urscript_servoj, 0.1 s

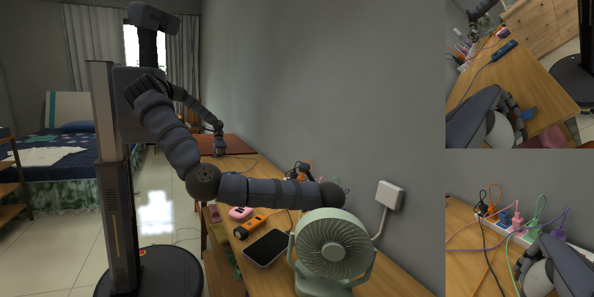R joints 35 44 -24 58 99 -72 -27, 578 -337 39, -23 57 -79, 92 38 0, 0, tips 21 44 80, 17 48 125, 6 43 75, -10 40 66, -21 35 61. L joints 78 77 -116 92 134 -53 -96, 372 375 -5, -11 -4 -99, -9 100 -3, 0, tips 18 -38 105, 19 -53 107, 6 -44 68, -9 -40 61, -21 -40 55. Torso joints 682. Base. Camera 182 -942 442, 17 95 -28, 99 -17 3
servoj([0.6186, 0.7604, -0.4132, 1.0083, 1.7195, -1.2485, -0.4650]) # right
rq_move(255) # right
set_thumb([0.021, 0.044, 0.080]) # right
set_index([0.017, 0.048, 0.125]) # right
set_middle([0.006, 0.043, 0.075]) # right
set_ring([-0.010, 0.040, 0.066]) # right
set_little([-0.021, 0.035, 0.061]) # right
servoj([1.3574, 1.3417, -2.0187, 1.6067, 2.3457, -0.9295, -1.6790]) # left
rq_move(255) # left
set_thumb([0.018, -0.038, 0.105]) # left
set_index([0.019, -0.053, 0.107]) # left
set_middle([0.006, -0.044, 0.068]) # left
set_ring([-0.009, -0.040, 0.061]) # left
set_little([-0.021, -0.040, 0.055]) # left
set_torso([0.682])
set_base([0.000, 0.000, 0.0000])

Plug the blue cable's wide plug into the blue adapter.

set_thumb([0.021, 0.044, 0.081]) # right
set_index([0.017, 0.048, 0.124]) # right
set_middle([0.007, 0.043, 0.075]) # right
set_ring([-0.010, 0.040, 0.067]) # right
set_little([-0.020, 0.034, 0.061]) # right
servoj([1.3566, 1.3411, -2.0188, 1.6054, 2.3468, -0.9291, -1.6803]) # left
set_thumb([0.019, -0.046, 0.101]) # left
set_index([0.020, -0.046, 0.104]) # left
set_middle([0.006, -0.044, 0.066]) # left
set_ring([-0.009, -0.040, 0.058]) # left
set_little([-0.021, -0.041, 0.053]) # left
set_base([0.000, 0.000, 0.0004])
